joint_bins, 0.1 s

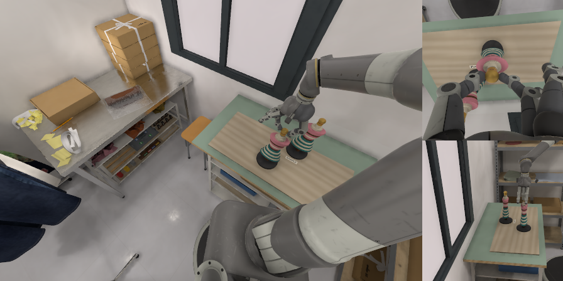R joints 61 19 61 115 -38 68 -67, 508 -69 301, 0 0 -100, 54 84 0, 27, tips 0 -28 176, 30 107 170, 0 23 177, -30 107 170. Torso joints 852. Base. Camera 10 170 869, 55 11 -83, 19 -98 0

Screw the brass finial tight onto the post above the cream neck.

121 125 119 128 132 127 165 20 128 128 128 128 126 129 128 128 128 128 126 129 128 128 128 128
